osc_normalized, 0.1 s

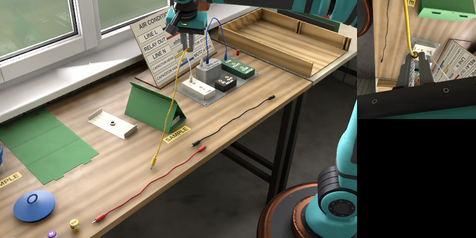R 582 140 313, 10 -26 -96, 94 35 0, 10. Base. Camera -52 1072 885, 47 -65 -60, -81 -58 0

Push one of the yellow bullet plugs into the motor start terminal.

[-0.065, -0.153, -0.011, 0.067, 0.015, -0.067, 1.00, 0.000, 0.000, 0.000]
